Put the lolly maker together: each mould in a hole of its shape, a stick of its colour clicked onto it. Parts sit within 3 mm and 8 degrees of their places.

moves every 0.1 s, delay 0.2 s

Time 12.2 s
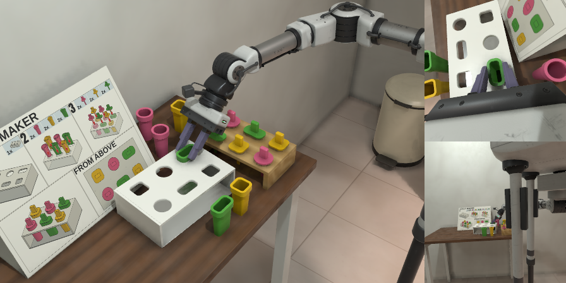C540 R481729510453574452429500570032e586681585

R500500500
hold
hold
R501494501
R502488503500500500519
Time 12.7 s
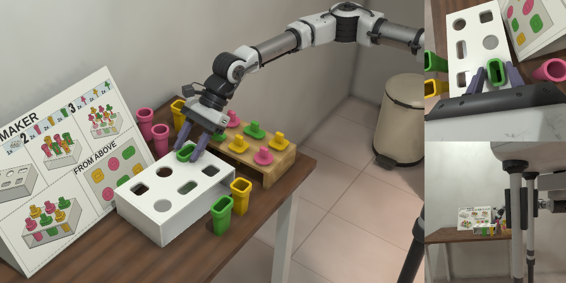C540 R481729510453574452429500570047e586681585

R501483506500501500500
R498482510500503500500
R490484520499508501500
R481489530499512502500
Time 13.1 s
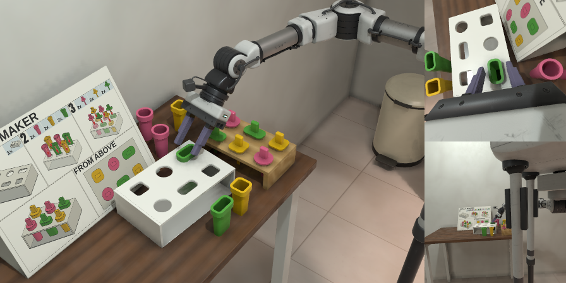C540 R481724512452574453430500571060e588677586

R477494535499515502500
R477497536498517502500
R477499535498518502500
R478500534499518502500
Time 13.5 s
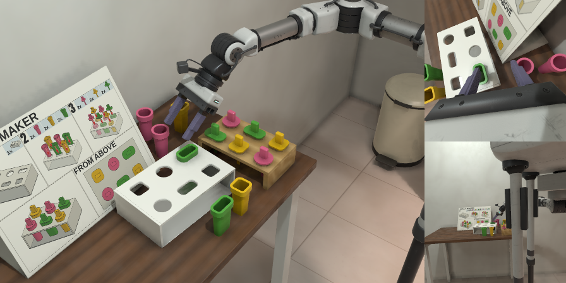C540 R473720525442572462444500583066e589674587

R478500534499518503500
R477499536499518503500
R478504536500517502500
R480508534500515502500
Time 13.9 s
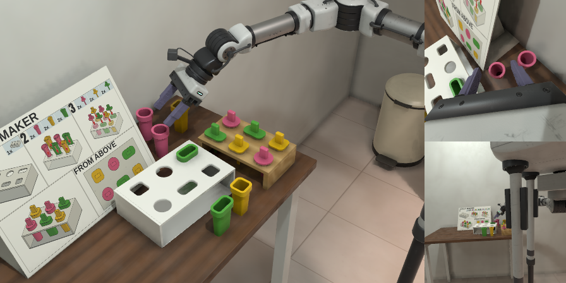C540 R462720543431569480472500596066e587672586

R485509525500511502500
R491509515500507501500
R496505507
hold
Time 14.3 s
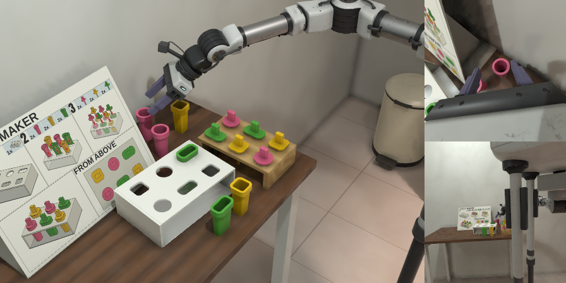C540 R455723553427568491488500599066e585674583

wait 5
R500500499
hold
hold
hold
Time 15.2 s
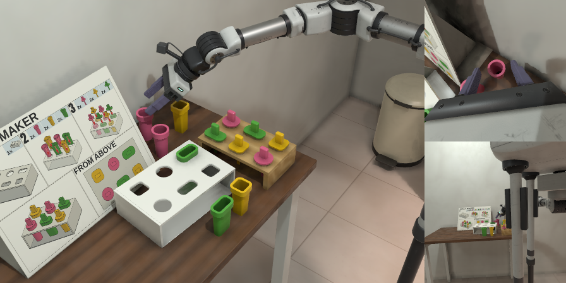C540 R455724554427568492489500599066e585674583

R498503499
R496507499
R493513499
R492516499499500501493
R493514499
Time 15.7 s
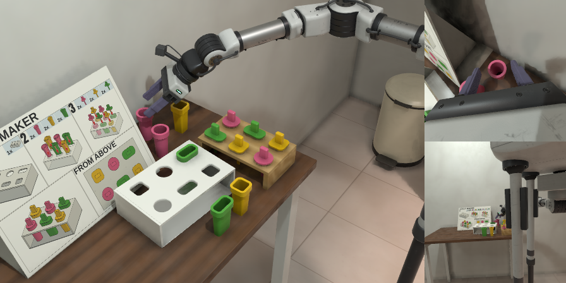C540 R453727554427568492489500599066e583676581

R495509500
R498504500
hold
R500500500
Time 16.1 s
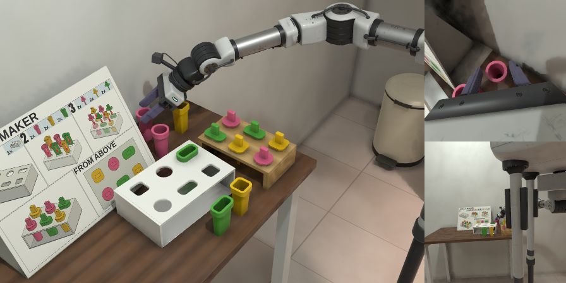C540 R451731553426567491489501599059e582679579

R500500500500500500473
hold
hold
hold
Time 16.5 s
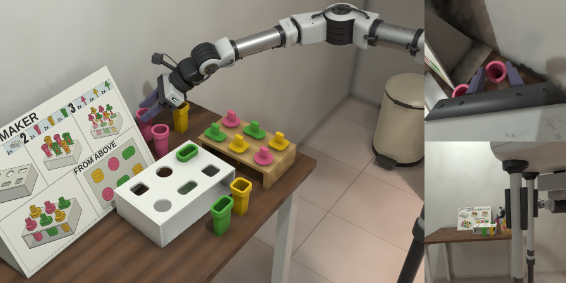C540 R451731553426567491489501599045e582679579

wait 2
R500494500
R500487500
R501479497
R502472492
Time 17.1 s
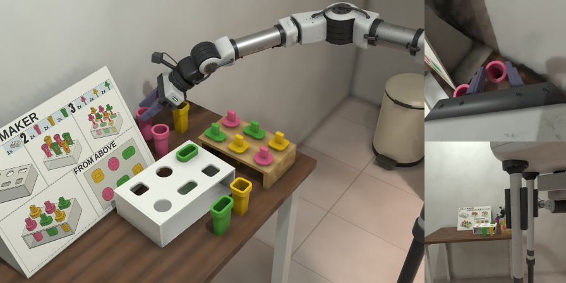C540 R451729553426567491489501599045e582678580

R504464486
R506459480
R508459474
R509463468
